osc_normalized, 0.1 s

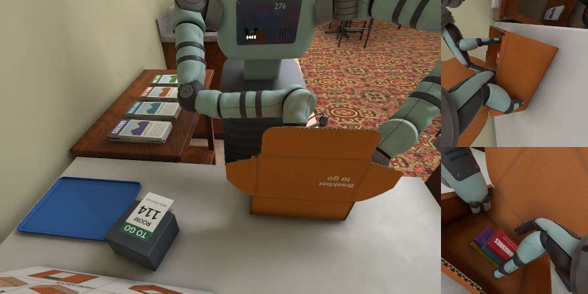R 480 66 846, 1 -2 -100, 100 -4 1, 81, tips 12 -10 103, 18 88 105, 4 89 105. L 516 185 813, 50 -2 -87, 2 100 -2, 4, tips 13 -32 104, 19 -48 105, 3 -49 105. Base. Camera 894 -72 1324, -75 -9 -66, -7 100 -6

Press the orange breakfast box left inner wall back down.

[-0.027, -0.039, 0.114, 0.021, -0.040, 0.040, -1.00, 0.000, 0.000, 0.000, 0.000, 0.000, 0.000, 0.000, 0.000, 0.000, 0.000, 0.000, 0.000, 0.000, 0.000, 0.000, 1.00, 0.000, 0.000, 0.000, 0.000, 0.000, 0.000, 0.000, 0.000, 0.000, 0.000, 0.000, 0.000]
